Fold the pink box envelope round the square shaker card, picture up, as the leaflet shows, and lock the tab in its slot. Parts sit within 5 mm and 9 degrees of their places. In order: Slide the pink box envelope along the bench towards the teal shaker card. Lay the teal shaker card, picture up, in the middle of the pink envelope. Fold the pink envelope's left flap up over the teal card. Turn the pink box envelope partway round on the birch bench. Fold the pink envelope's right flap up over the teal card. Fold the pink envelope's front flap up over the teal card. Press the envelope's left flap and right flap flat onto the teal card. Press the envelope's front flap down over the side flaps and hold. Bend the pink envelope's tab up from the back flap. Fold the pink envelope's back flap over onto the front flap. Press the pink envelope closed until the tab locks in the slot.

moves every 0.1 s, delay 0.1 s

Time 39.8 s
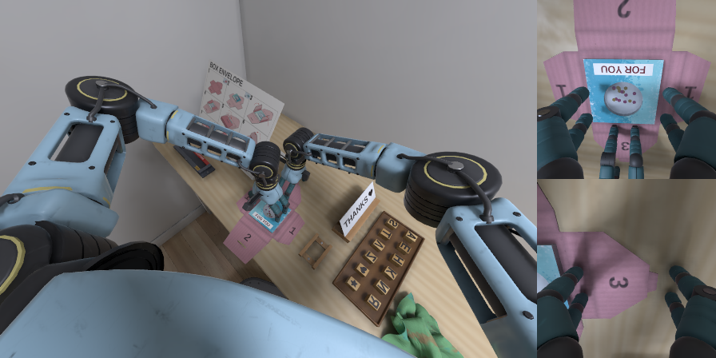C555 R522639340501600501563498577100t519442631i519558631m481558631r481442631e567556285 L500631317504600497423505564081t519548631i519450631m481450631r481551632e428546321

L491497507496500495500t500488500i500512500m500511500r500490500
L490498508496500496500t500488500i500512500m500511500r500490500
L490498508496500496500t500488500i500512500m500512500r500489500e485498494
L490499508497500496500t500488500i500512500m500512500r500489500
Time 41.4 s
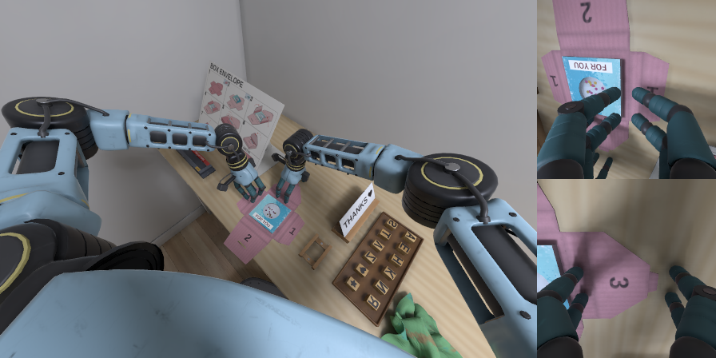C555 R522640340501600501563498577099t519442631i519558631m481558631r481442631e567556285 L487630327524595481427531561012t519514631i519486631m481486631r481514631e408550312

Rt500501502 L490503509497500495500
L490503508497500495500
L491504507497500496500
L492504507496500496500
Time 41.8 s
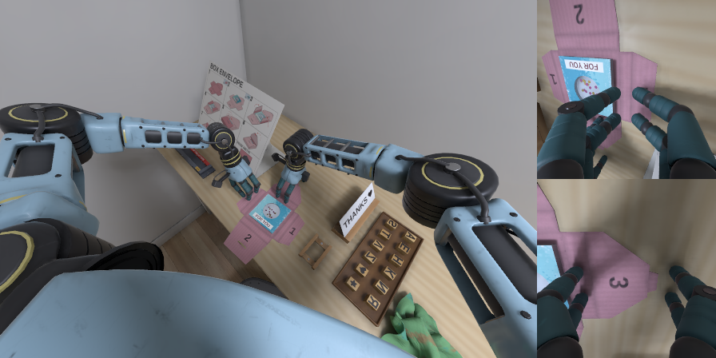C555 R522640340501600502563498577100t519442631i519558631m481558631r481442631e567556285 L483632330530592476429538559013t519514631i519486631m481486631r481514631e405551310

Rt500501500i500499500m500499500 L492505507496500496500
Rt500504501i500493502m500493502r500508502 L493505506496500496500
Rt500507501i500487502m500488502r500513502 L493506506497500496500
Rt500509502i500487502m500487502r500515503 L494506504497500496500
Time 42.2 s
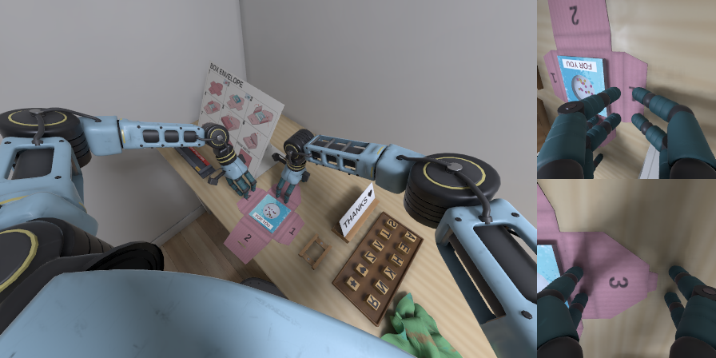C555 R522640340500600502563498577098t519442631i519556632m481556632r481442631e568556285 L481633333534590472431544557013t519514631i519486631m481486631r481514631e404552309

Rt500507501i500493501m500493501r500512502 L495506504497500496500
Rt500504501i500501500m500500499r500507502 L496506504496500495500
Rt500502500i500505499m500505499r500504501 L497506504496500495500
Rt500501500i500507499m500506499r500503501 L498507503496500496500
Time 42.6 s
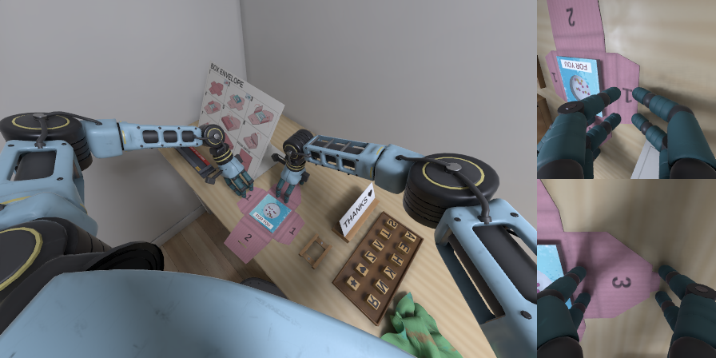C555 R522640340501600501563499577084t519445632i519546633m481546633r481445631e568556286 L479635334539587468433550555013t519514631i519486631m481486631r481514631e404554309

Rt500501500i500506499m500506499r500502501 L500509501
Rt500501501i500505499m500505499r500502501 L502511499
Rt500501501i500504499m500504499r500502501 L504509497
Rt500501501r500502501 L505505495
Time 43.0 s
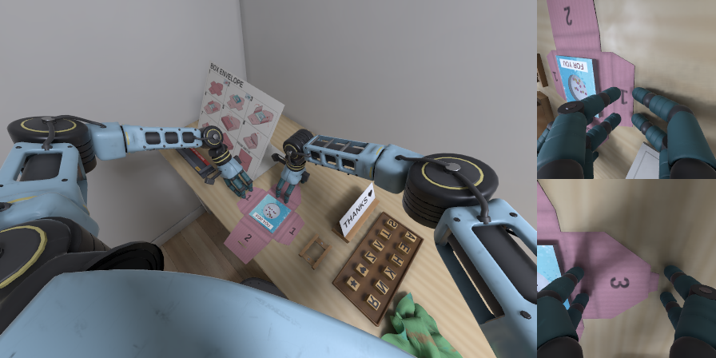C555 R522640340501600501563498577094t519443631i519553632m481552632r481443631e567556285 L478638335542584465435554554013t519514631i519486631m481486631r481514631e405556309

Rm500502500r500502501 L506503494
Ri500502500m500502500 L507502494
Rr500501501 Lt500502501r500503501
Rt500501501
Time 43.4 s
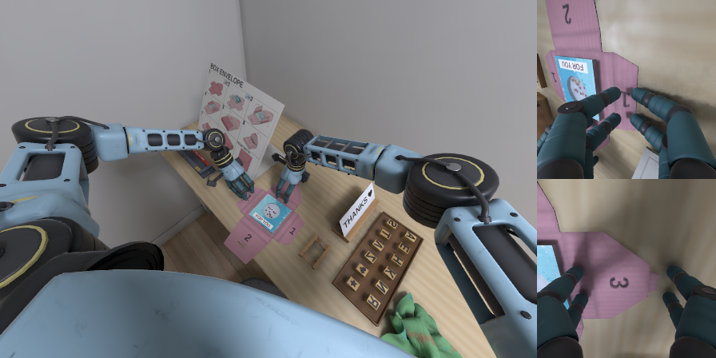C555 R522640340501600502563498577097t518442631i519555632m481555632r481442630e568556285 L480638333542584466435554554011t519513630i519486631m481486631r481513631e405557309

Lt500502501
hold
L503503497
hold
L503501497499500498500
L502498497497500496500
